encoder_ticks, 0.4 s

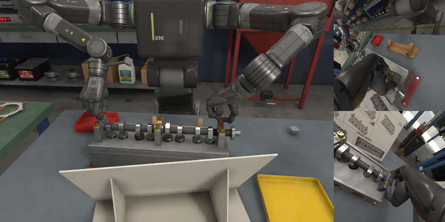R joints 109 50 -127 129 45 -63 95, 420 -192 161, 0 0 -100, 100 -1 0, 2, tips 18 34 106, 18 57 108, 7 44 64, -10 41 57, -22 41 52. L joints 96 48 -110 89 132 -72 -92, 417 201 161, 0 0 -100, 50 87 1, 2, tips 18 -34 106, 18 -58 108, 7 -43 65, -10 -40 57, -21 -41 52. Torso joints 342. Base. Camera 1079 128 582, -86 -13 -50, -13 99 -2
3293,2621,608,3512,2556,1334,3123,2,18,34,106,18,57,108,7,44,64,-10,41,57,-22,41,52,3138,2599,802,3065,3550,1233,1004,2,18,-34,106,18,-58,108,7,-43,65,-10,-40,57,-21,-41,52,342,0,0,2048

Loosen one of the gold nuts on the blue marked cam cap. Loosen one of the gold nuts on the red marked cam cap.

3384,2678,484,3426,2782,1720,2509,0,19,43,101,20,47,102,7,45,63,-10,43,56,-22,42,51,3193,2719,733,3236,3430,1529,1434,0,18,-44,101,21,-47,102,7,-44,64,-10,-42,56,-21,-42,51,344,0,0,2048
